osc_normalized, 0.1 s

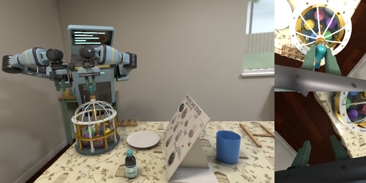R 396 -202 342, -1 0 -100, 69 72 0, 46. L 513 -15 342, 1 0 -100, -25 -97 0, 22. Base. Camera 1389 22 470, -95 26 -19, 27 96 -6

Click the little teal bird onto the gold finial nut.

[0.000, 0.000, 0.000, 0.000, 0.000, 0.000, 0.16, 0.004, -0.002, -0.006, 0.000, 0.000, 0.000, 1.00, 0.000, 0.000, 0.000]
